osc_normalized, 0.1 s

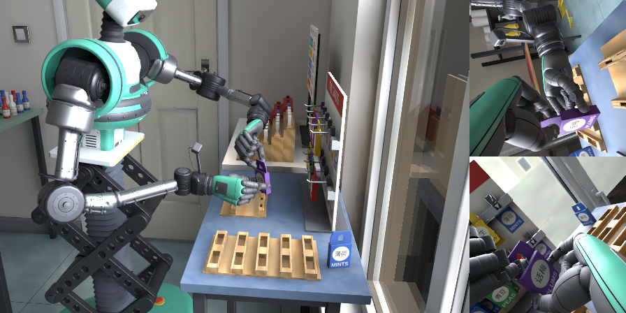R 474 -75 101, 80 58 -16, 59 -80 9, 31, tips 15 15 124, 14 76 125, 6 45 63, -10 43 56, -22 42 51. L 463 -56 153, 48 -66 -57, 82 58 2, 5, tips 15 -33 124, 15 -61 125, 7 -45 69, -10 -41 61, -22 -40 55. Base. Camera 528 -1213 583, -11 94 -33, 99 11 0

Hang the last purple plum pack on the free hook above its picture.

[0.000, 0.000, 0.000, 0.000, 0.000, 0.000, 0.67, 0.000, 0.000, 0.000, 0.000, 0.000, 0.000, 0.000, 0.000, 0.000, 0.000, 0.000, 0.000, 0.000, 0.000, 0.000, -0.027, 0.035, 0.031, 0.000, 0.000, 0.000, 0.89, 0.000, 0.000, 0.000, 0.000, 0.000, 0.000, 0.000, 0.000, 0.007, 0.000, 0.000, 0.000, 0.000, 0.000, 0.000, 0.000, 0.000, 0.000]
